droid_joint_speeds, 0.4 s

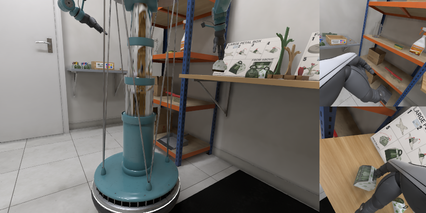R joints -26 19 15 103 8 -63 30, 229 -433 907, -25 9 -96, 77 -59 -25, 96, tips 15 -12 123, 16 104 124, 2 104 126. L joints -27 65 -32 104 34 18 71, 259 262 1011, 11 -81 -57, -99 -14 0, 34, tips 15 -13 124, 15 -80 126, 7 -44 74. Torso joints 558. Base. Camera -796 -111 785, 98 1 -21, 2 -100 5

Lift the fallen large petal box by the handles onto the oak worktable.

[0.09, 0.02, -0.02, -0.13, 0.01, 0.04, -0.02, 0.00, 0.000, 0.000, 0.000, 0.000, 0.000, 0.000, 0.011, 0.017, -0.004, 0.00, 0.00, 0.00, 0.00, 0.00, 0.00, 0.00, 0.65, 0.000, 0.000, 0.000, 0.000, 0.000, 0.000, 0.000, 0.000, 0.000, 0.000, 0.000, 0.000, 0.000]
